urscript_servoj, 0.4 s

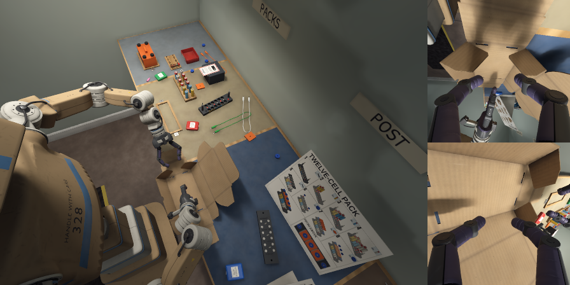R joints 40 16 -39 87 -73 -30 27, 425 -33 938, 19 61 -77, -11 79 60, 39, tips 0 -28 146, 0 27 147. L joints 52 39 -58 91 -65 -1 -43, 417 137 951, 9 -64 -76, 98 17 -3, 46, tips 0 32 146, 0 -31 147. Torso joints 602. Base. Camera 382 -319 1869, 24 44 -86, 90 -43 3
servoj([0.6956, 0.2850, -0.6724, 1.5111, -1.2761, -0.5242, 0.4701]) # right
rq_move(177) # right
set_thumb([0.000, -0.028, 0.146]) # right
set_index([0.000, 0.027, 0.147]) # right
servoj([0.9152, 0.6885, -1.0114, 1.5813, -1.1317, -0.0158, -0.7559]) # left
rq_move(161) # left
set_thumb([0.000, 0.032, 0.146]) # left
set_index([0.000, -0.031, 0.147]) # left
set_torso([0.602])
set_base([0.000, 0.000, 0.0000])

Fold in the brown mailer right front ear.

servoj([0.8964, 0.4232, -0.9972, 1.7489, -1.2476, -0.5735, 0.3553]) # right
rq_move(179) # right
set_thumb([0.000, -0.027, 0.146]) # right
set_index([0.000, 0.028, 0.147]) # right
servoj([1.0415, 0.4757, -1.1220, 1.6928, -1.2477, -0.3642, -0.2660]) # left
set_thumb([0.000, 0.031, 0.146]) # left
set_torso([0.601])
